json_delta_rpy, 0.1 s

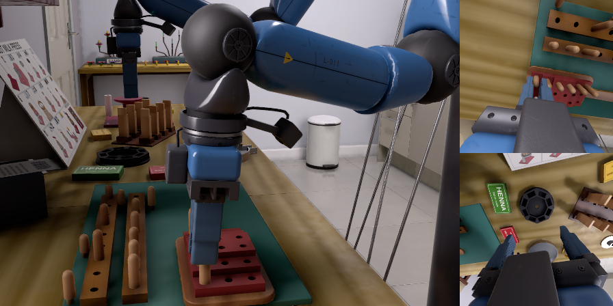R 582 -261 166, 0 0 -100, 0 -100 0, 94. L 506 367 72, 9 0 -100, -1 -100 0, 16. Base. Camera 569 869 316, -18 -95 -26, -98 18 0

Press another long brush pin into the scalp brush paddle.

{"left": {"position": {"x": 10.4, "y": -2.9, "z": 9.1}}}
